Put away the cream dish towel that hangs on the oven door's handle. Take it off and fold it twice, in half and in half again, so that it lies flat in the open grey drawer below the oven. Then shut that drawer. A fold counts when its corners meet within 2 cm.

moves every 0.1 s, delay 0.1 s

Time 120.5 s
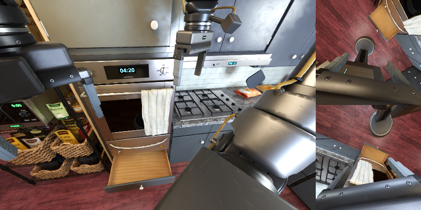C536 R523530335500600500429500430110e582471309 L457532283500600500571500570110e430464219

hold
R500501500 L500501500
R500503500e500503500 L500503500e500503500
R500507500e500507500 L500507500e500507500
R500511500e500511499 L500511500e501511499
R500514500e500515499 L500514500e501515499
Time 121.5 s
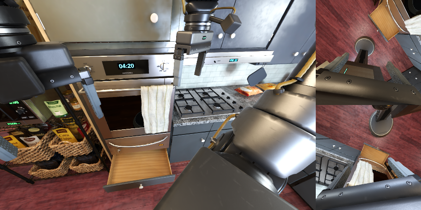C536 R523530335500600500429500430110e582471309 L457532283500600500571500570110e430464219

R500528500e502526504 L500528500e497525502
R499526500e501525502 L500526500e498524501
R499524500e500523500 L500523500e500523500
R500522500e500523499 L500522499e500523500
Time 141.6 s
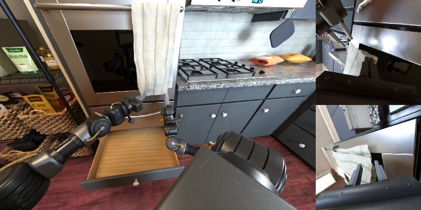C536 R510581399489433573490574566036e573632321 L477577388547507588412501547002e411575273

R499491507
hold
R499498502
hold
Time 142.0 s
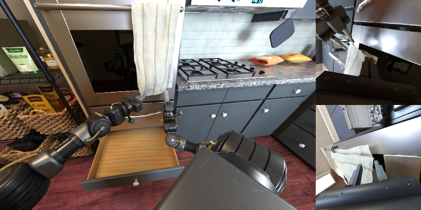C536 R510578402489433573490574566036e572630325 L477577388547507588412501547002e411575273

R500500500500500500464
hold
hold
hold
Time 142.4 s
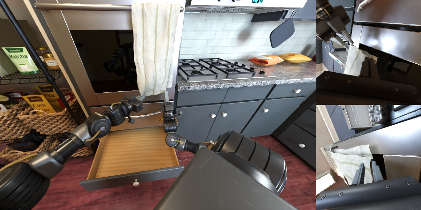C536 R510578402489433573490574566015e572630325 L477577388547507588412501547002e411575273

hold
hold
hold
hold
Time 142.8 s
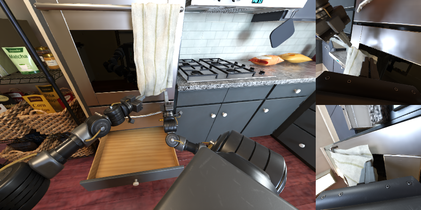C536 R510578402489433573490574566000e572630325 L477577388547507588412501547002e411575272

hold
hold
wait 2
R500499497
R501498494
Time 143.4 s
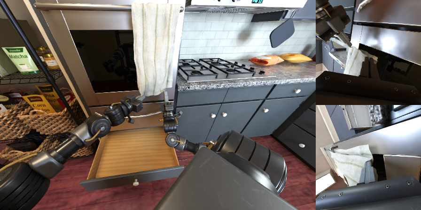C536 R510578402489433573490574566000e572630325 L477577388547507588412501547002e411575272

R503497488
R504495483
R504495481
R504496484
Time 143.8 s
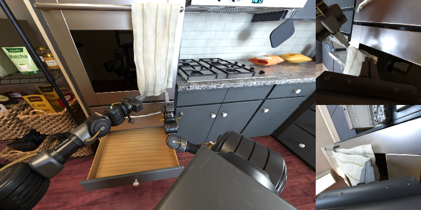C536 R510577399489433574490574566000e574630323 L477577388547507588412501547002e411575272

R503497489
hold
hold
R500500500
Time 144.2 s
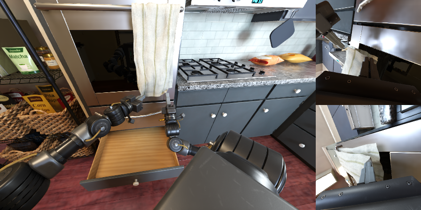C536 R512576394489433574490575566000e576631321 L477577388547507588412501547002e411575273

hold
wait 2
R500505500502500501540
R499512500505500501540
R499520501508500501540
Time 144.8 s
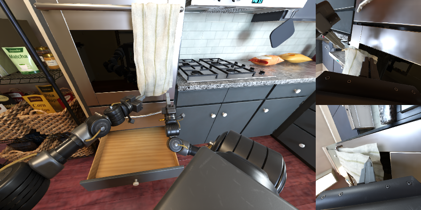C536 R512576394489433573489574566000e576631320 L477577388547507588412501547002e411575273

R498524502511500501540
R497522506512500502529
R497516510513500502500
R497508512511500502500
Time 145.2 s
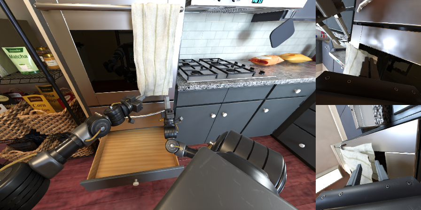C536 R511585395490424564488564576046e571634318 L476577388547507588412501547002e411575273

R498505510509500501500
R498502506
hold
hold
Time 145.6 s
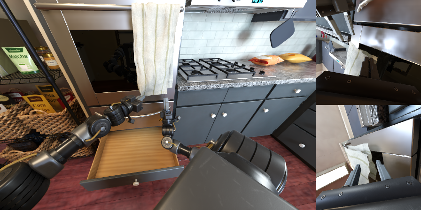C536 R510587398492416554487554583046e563635321 L477577388547507588412501547002e411575272

hold
hold
hold
hold
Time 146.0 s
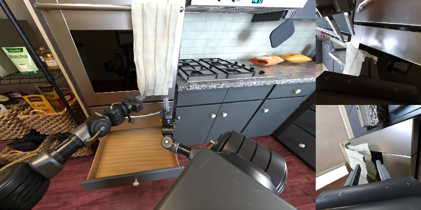C536 R510587398492416554487555583046e563635321 L477577388547507588412501547002e411575272

hold
hold
hold
hold
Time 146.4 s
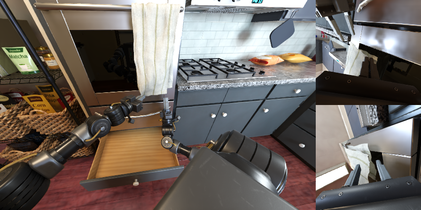C536 R510587398492416554487555583046e563635321 L477577388547507588412501547002e411575272

hold
hold
hold
hold
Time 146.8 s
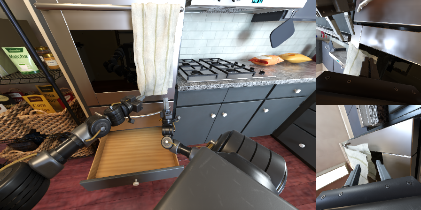C536 R510587398492416554487555583046e563635321 L477577388547507588412501547002e411575272

hold
hold
hold
hold
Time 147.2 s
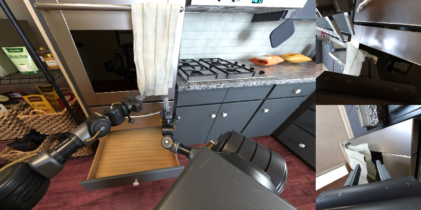C536 R510587398492416554487555583046e563635321 L477577388547507588412501547002e411575272

R501496500
R502492501
R504486503
R504483504
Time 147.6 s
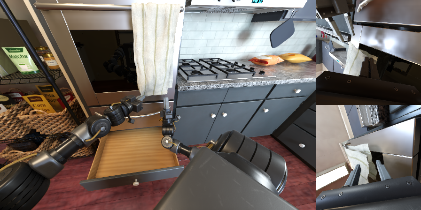C536 R510586399492416554487555583046e564635321 L477577388547507588412501547002e411575272

R503482505
R501483505
R500486504
R500489503
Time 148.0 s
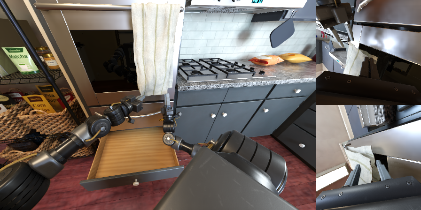C536 R512580400492416554487555583046e566632324 L477577388547507588412501547002e411575273

hold
R500498501
hold
hold
hold
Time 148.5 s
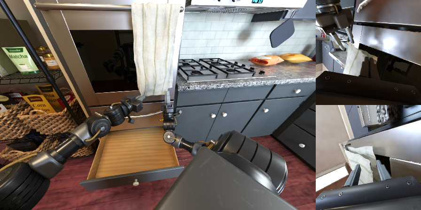C536 R511577401492416554487555583046e567631326 L477577388547507588412501547002e411575272

R500500500500500500460
R499500500500500500460
R499500500500500500460e500498503
R500500499500500500465
hold
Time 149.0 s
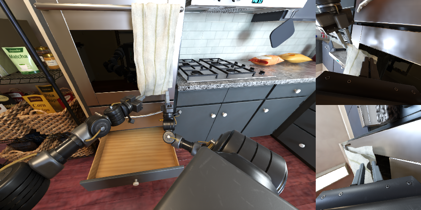C536 R511577401492416554487555583013e567631326 L477577388547507588412501547002e411575272

hold
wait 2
R500499496499500500500
R501498491497500500500
R502498484494500499500
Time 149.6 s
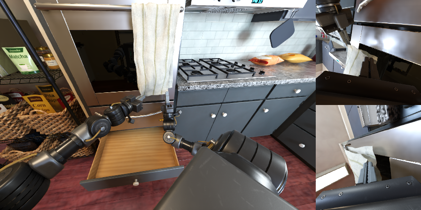C536 R511577401492416554487555583002e567631326 L477577388547507588412501547002e411575272

R503497480492500499500
R502498482493500499500
R502498486495500499500
R501499493 L500500500
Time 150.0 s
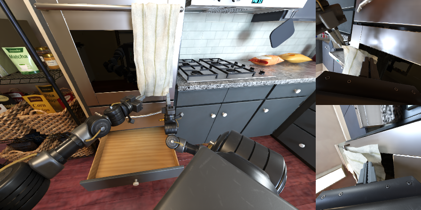C536 R512576395491422562488562577002e573631322 L476577388547507588412501547002e411575273

hold
hold
hold
R500500500499500500500
hold
